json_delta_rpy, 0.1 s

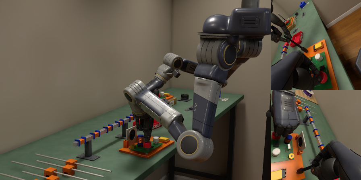R 439 -39 139, 0 0 -100, 69 72 0, 0, tips 13 37 124, 17 54 126, 6 45 70, -9 42 62, -22 40 57. L 368 115 67, 1 0 -100, -19 98 0, 0, tips 15 -38 124, 16 -56 125, 7 -44 74, -10 -41 66, -22 -39 60. Base. Camera -262 1385 533, 47 -86 -19, -88 -48 1

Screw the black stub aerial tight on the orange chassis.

{"right": {"grip": 0.02, "thumb": {"thumb_x": 1.0, "thumb_y": -3.1, "thumb_z": 0.1}, "index": {"index_x": -0.1, "index_y": 3.3, "index_z": 0.1}}, "left": {"grip": 0.07}}
